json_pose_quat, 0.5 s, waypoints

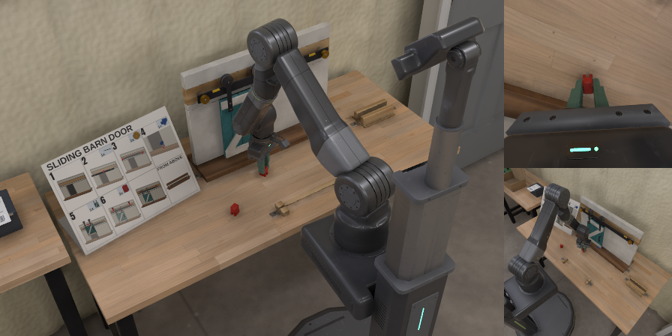R 539 54 31, 0 0 -100, -52 85 0, 17. Base. Camera -846 713 1430, 68 -30 -67, -44 -90 -4
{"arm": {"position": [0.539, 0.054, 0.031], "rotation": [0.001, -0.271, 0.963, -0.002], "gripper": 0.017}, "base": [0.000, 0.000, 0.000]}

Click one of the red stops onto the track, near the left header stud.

{"arm": {"position": [0.553, 0.070, 0.228], "rotation": [0.007, -0.350, 0.937, 0.001], "gripper": 0.000}}
